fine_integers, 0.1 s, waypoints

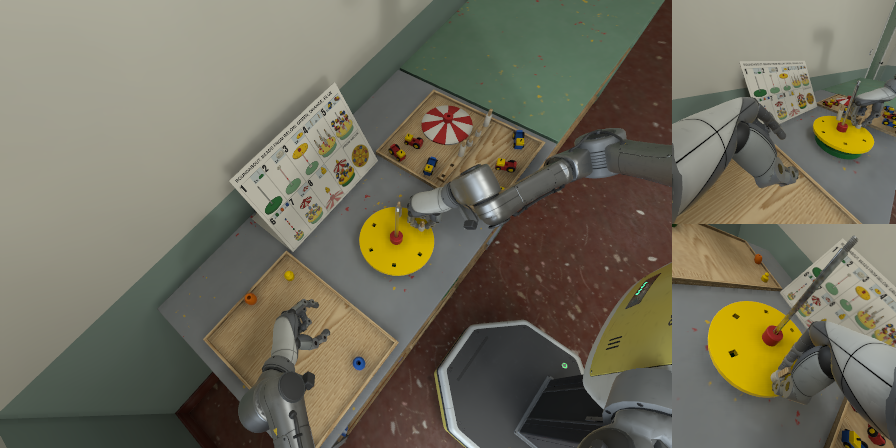R 547 -69 76, 0 0 -100, 86 51 0, 6, tips 16 33 134, 17 63 135, 7 48 70, -11 46 62. L 568 313 173, -15 -64 -75, -89 41 -18, 31, tips 13 -18 134, 17 -84 135, 7 -47 80, -11 -44 71. Base. Camera 340 355 1013, 38 -27 -89, -75 -65 -13
54661,-6896,7639,-15526,-27276,-53,632,1570,3310,13393,1702,6300,13536,658,4824,6992,-1074,4573,6246,56787,31331,17260,13084,-21999,6927,3133,1320,-1784,13409,1670,-8377,13525,698,-4696,7980,-1070,-4355,7136,0,0,0

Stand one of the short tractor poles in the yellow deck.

54729,-6904,7693,-15526,-27277,-54,0,1569,3663,13356,1752,5951,13486,645,4831,7016,-1074,4567,6163,56792,31322,17260,13088,-22003,6921,3154,1335,-1688,13411,1672,-8393,13593,700,-4696,7990,-1069,-4354,7145,1,1,-1
